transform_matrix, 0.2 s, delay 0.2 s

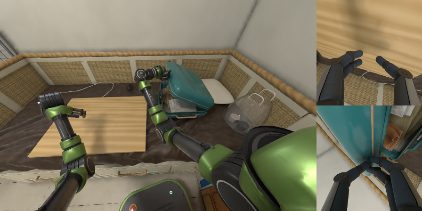R 748 -303 296, 42 -72 -55, 17 66 -73, 0, tips 0 -8 143, 12 11 147, -12 -2 144. L 693 339 140, 32 -29 -90, 23 95 -22, 30, tips 0 24 145, 12 -23 146, -12 -23 146. Base. Head -18 46. Camera 111 -23 701, 66 -21 -72, -31 -95 0
right matrix: -0.895 0.165 0.415 0.748 -0.213 0.658 -0.722 -0.303 -0.392 -0.735 -0.554 0.296; gripper: 0.000; thumb: 0.000 -0.008 0.143; index: 0.012 0.011 0.147; middle: -0.012 -0.002 0.144
left matrix: -0.919 0.227 0.323 0.693 0.133 0.948 -0.290 0.339 -0.372 -0.223 -0.901 0.140; gripper: 0.030; thumb: 0.000 0.024 0.145; index: 0.012 -0.023 0.146; middle: -0.012 -0.023 0.146
base: 0.000 0.000 0.000
head: -0.313 0.803

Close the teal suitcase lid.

right matrix: -0.910 0.141 0.391 0.751 -0.250 0.565 -0.786 -0.285 -0.332 -0.813 -0.479 0.249; gripper: 0.001; thumb: 0.000 0.002 0.139; index: 0.012 -0.005 0.140; middle: -0.012 -0.007 0.141
left matrix: -0.918 0.228 0.324 0.693 0.133 0.948 -0.289 0.338 -0.373 -0.223 -0.901 0.140; thumb: 0.000 0.025 0.145
